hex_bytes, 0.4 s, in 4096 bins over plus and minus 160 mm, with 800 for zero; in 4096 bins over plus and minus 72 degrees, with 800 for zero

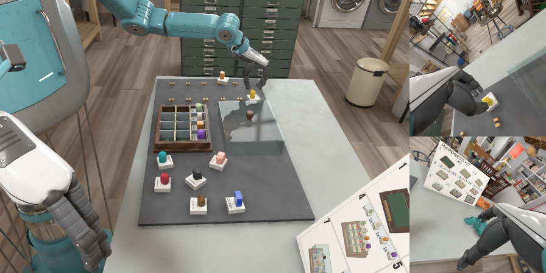R -151 290 207, 0 100 0, 86 0 -52, 96, tips 15 -12 123, 21 106 124, 4 106 125. L 181 511 946, 0 100 0, -97 0 -26, 26, tips 15 -26 125, 21 -67 126, 4 -67 125. Base. Camera 584, 2 62 79, 100 -2 0

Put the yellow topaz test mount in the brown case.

8008008008008008000008008008008008008008008008007F3800906800800800C6B7FD7D37FF80181F800800827800800800800
